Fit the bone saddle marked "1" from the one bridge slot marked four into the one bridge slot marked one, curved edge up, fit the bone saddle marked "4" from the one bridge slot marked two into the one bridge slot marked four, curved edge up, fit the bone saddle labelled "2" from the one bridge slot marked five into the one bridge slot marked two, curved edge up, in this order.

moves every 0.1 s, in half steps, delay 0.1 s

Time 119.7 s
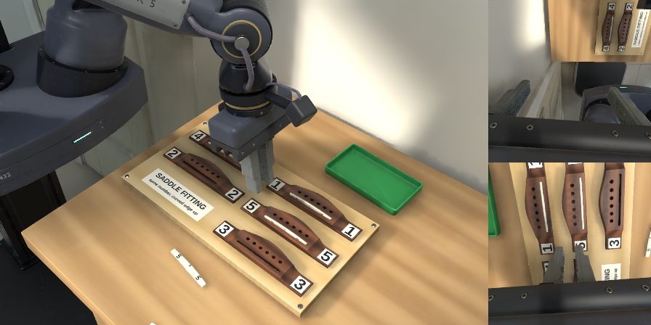C545 R510633370511599489433500426015e430543380 L503570435500600500427500431110e450518491

R533508439
R526514451
R515516469
R506516486
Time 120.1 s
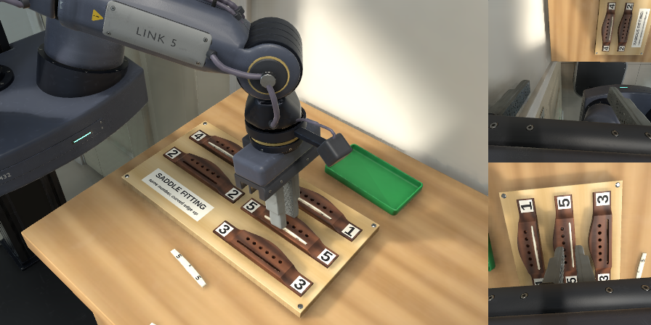C545 R517635358511599489433500426015e436552374 L503570435500600500427500431110e450518491

R500516497
R497510500
R497506500
hold
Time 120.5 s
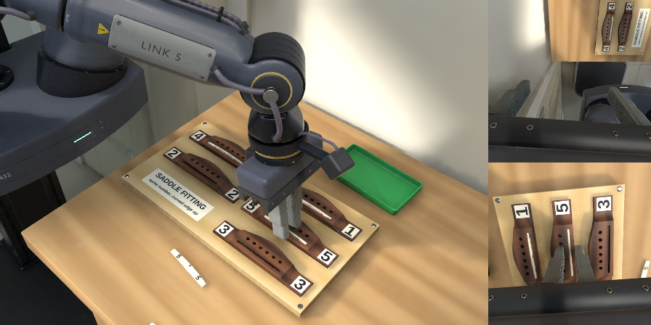C545 R518638357512599489433500426015e437555373 L503570435500600500427500431110e450518491

hold
R497498500500500500485
hold
hold
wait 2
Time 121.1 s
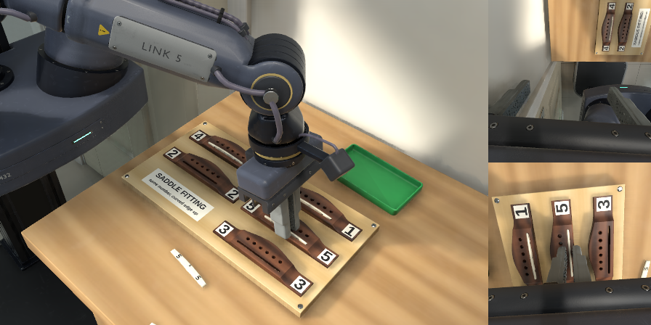C545 R518638357512599489433500426002e437555373 L503570435500600500427500431110e450518491

hold
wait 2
R497494500
R497488500
R497482500
